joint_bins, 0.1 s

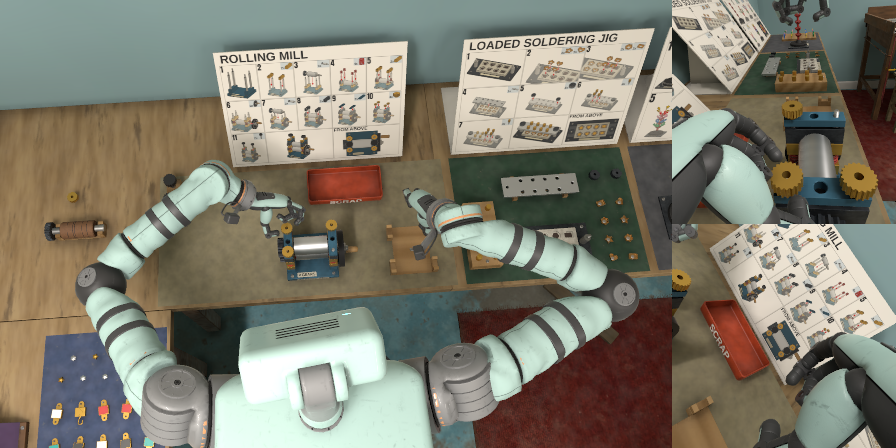R joints 50 83 -28 139 97 -88 75, 412 -219 210, -1 0 -100, 93 36 -1, 23, tips 13 15 90, 13 64 92, 5 37 62. L joints 62 49 -50 97 136 -77 17, 427 46 140, -59 -27 -77, -42 91 0, 22, tips 13 -15 91, 13 -63 92, 6 -37 62. Torso joints 226. Base. Camera 19 -16 1364, 32 -3 -95, -8 -100 1

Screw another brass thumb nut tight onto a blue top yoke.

128 128 128 128 128 128 128 72 128 128 128 128 128 128 128 128 128 125 133 128 138 114 143 140 70 128 128 128 128 128 128 128 128 128 128 128 128 128
